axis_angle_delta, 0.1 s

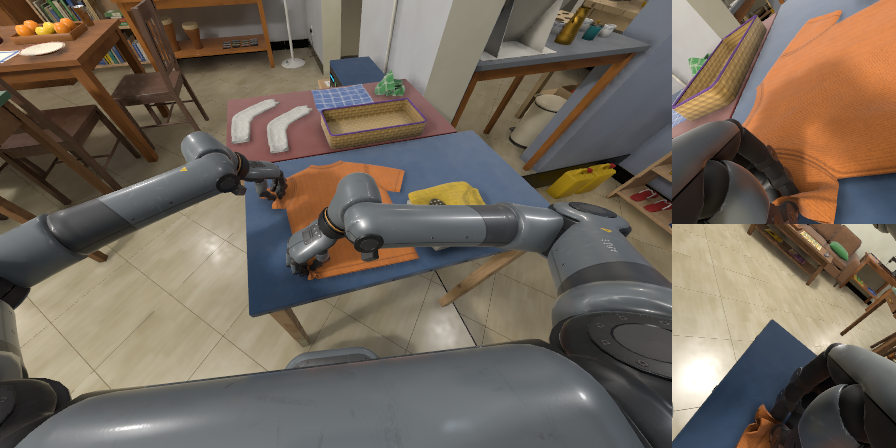R 342 28 14, 1 0 -100, -14 99 0, 1, tips 18 43 119, 25 59 123, 6 60 123, -14 60 121. L 574 124 15, 0 -1 -100, -64 77 0, 0, tips 18 -42 120, 24 -57 123, 6 -61 123, -14 -60 121. Camera 121 -7 498, 57 -6 -82, -10 -99 0

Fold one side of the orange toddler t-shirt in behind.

right position: 0.1 -0.2 -0.3; rotation: -0.79 0.50 -0.35 0.2; gripper: 0.0; thumb: 0.0 0.5 -0.2; index: -0.1 -0.6 -0.2; middle: 0.0 -0.3 -0.1; ring: 0.0 -0.2 0.0
left position: 0.2 -0.1 -0.4; rotation: 0.55 0.84 0.02 0.3; gripper: 0.0; thumb: 0.1 -0.7 -0.2; index: 0.0 0.5 -0.1; middle: 0.0 0.3 0.0; ring: 0.0 0.2 0.0
